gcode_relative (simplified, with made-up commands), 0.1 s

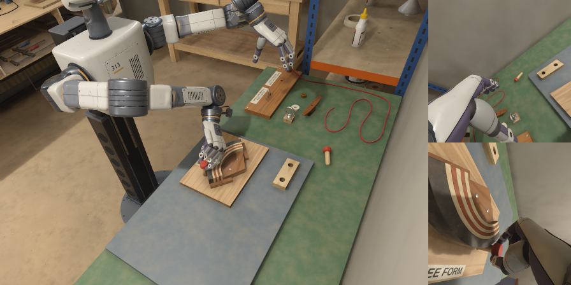R 507 -107 85, -26 -65 -72, 94 -34 -3, 11, tips 15 29 124, 15 65 125, 7 45 62, -10 43 56, -22 42 51. L 585 220 297, 0 0 -100, -100 0 0, 96, tips 15 12 123, 21 -106 124, 4 -106 125, -13 -107 122, -28 -104 102. Base. Camera 950 -604 831, -44 56 -70, 84 54 -10

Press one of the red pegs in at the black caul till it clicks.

T1 G91 G1 X-0.3 Y0.0 Z-1.0 A0.0 B0.0 C0.0 S0.0
T1 M100 (thumb) 0.1 -14.4 5.5
T1 M100 (index) -1.4 14.1 5.1
